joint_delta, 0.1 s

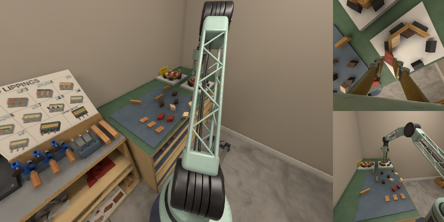R joints 65 49 60 4 76 -25, 456 -851 133, 3 11 -99, -65 -75 -10, 35. Torso joints 23. Base. Head -52 41. Camera 32 144 601, 47 -59 -66, -79 -62 0

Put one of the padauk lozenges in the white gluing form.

R513553390507550429494 B500500500
